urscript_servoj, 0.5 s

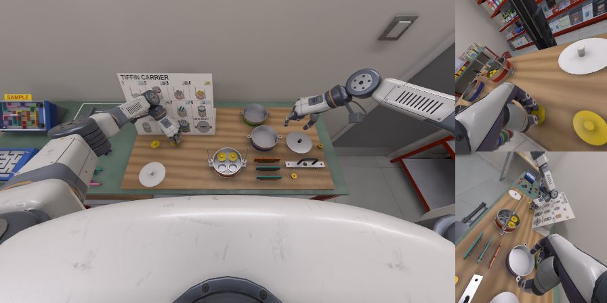R joints 80 70 -95 105 114 -52 -57, 473 -268 235, 0 1 -100, 20 98 1, 38, tips 15 10 124, 15 84 126, 6 43 74, -10 40 66, -21 39 60. L joints 58 32 -81 43 108 -87 -130, 525 281 35, 0 0 -100, 70 71 0, 6, tips 15 -35 125, 24 -56 126, 6 -57 126, -10 -41 66, -21 -39 60. Torso joints 877. Base. Head 0 63. Camera 113 0 718, 45 0 -89, 0 -100 0
servoj([1.3960, 1.2278, -1.6524, 1.8298, 1.9943, -0.9162, -0.9881]) # right
rq_move(153) # right
set_thumb([0.015, 0.010, 0.124]) # right
set_index([0.015, 0.084, 0.126]) # right
set_middle([0.006, 0.043, 0.074]) # right
set_ring([-0.010, 0.040, 0.066]) # right
set_little([-0.021, 0.039, 0.060]) # right
servoj([1.0106, 0.5542, -1.4135, 0.7530, 1.8778, -1.5241, -2.2731]) # left
rq_move(238) # left
set_thumb([0.015, -0.035, 0.125]) # left
set_index([0.024, -0.056, 0.126]) # left
set_middle([0.006, -0.057, 0.126]) # left
set_ring([-0.010, -0.041, 0.066]) # left
set_little([-0.021, -0.039, 0.060]) # left
set_torso([0.877])
set_base([0.000, 0.000, 0.0000])
set_head([0.0008, 1.1007])

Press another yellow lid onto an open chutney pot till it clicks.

servoj([1.3957, 1.2277, -1.6523, 1.8289, 1.9952, -0.9165, -0.9893]) # right
rq_move(154) # right
set_little([-0.021, 0.039, 0.059]) # right
servoj([1.0324, 0.5679, -1.4066, 0.8252, 1.8730, -1.5369, -2.2120]) # left
rq_move(255) # left
set_thumb([0.015, -0.045, 0.122]) # left
set_index([0.023, -0.052, 0.124]) # left
set_middle([0.006, -0.052, 0.123]) # left
set_ring([-0.010, -0.040, 0.061]) # left
set_little([-0.020, -0.040, 0.055]) # left
set_base([0.000, 0.000, 0.0002])
